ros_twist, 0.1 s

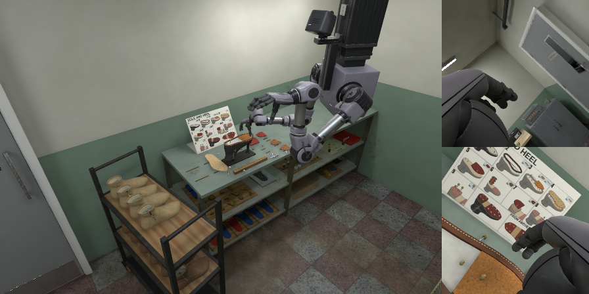R 467 -424 220, 1 0 -100, 53 -85 0, 89, tips 15 -5 124, 25 99 125, 5 99 125, -11 40 66, -27 38 59. L 514 339 734, 63 20 -75, -77 -1 -64, 96, tips 15 12 123, 26 -105 124, 5 -106 125, -16 -106 122, -40 -102 103. Base. Camera 722 1354 1232, -3 -84 -54, -100 6 -3

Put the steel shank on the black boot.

right_twist: {linear: {x: -0.015, y: 0.005, z: 0.005}, angular: {x: 0.00, y: 0.00, z: 0.26}}
right_gripper: {position: 0.088}
right_thumb: {thumb_x: -0.001, thumb_y: 0.019, thumb_z: 0.000}
right_index: {index_x: -0.001, index_y: -0.020, index_z: 0.000}
right_middle: {middle_x: 0.000, middle_y: -0.020, middle_z: 0.000}
right_ring: {ring_x: 0.000, ring_y: 0.000, ring_z: 0.000}
right_little: {little_x: 0.000, little_y: 0.000, little_z: 0.000}
left_twist: {linear: {x: 0.000, y: 0.000, z: 0.000}, angular: {x: 0.00, y: 0.00, z: 0.00}}
left_gripper: {position: 0.096}
left_thumb: {thumb_x: 0.000, thumb_y: 0.000, thumb_z: 0.000}
left_index: {index_x: 0.000, index_y: 0.000, index_z: 0.000}
left_middle: {middle_x: 0.000, middle_y: 0.000, middle_z: 0.000}
left_ring: {ring_x: 0.000, ring_y: 0.000, ring_z: 0.000}
left_little: {little_x: 0.000, little_y: 0.000, little_z: 0.000}
cmd_vel: {linear: {x: 0.000, y: 0.000}, angular: {z: 0.00}}
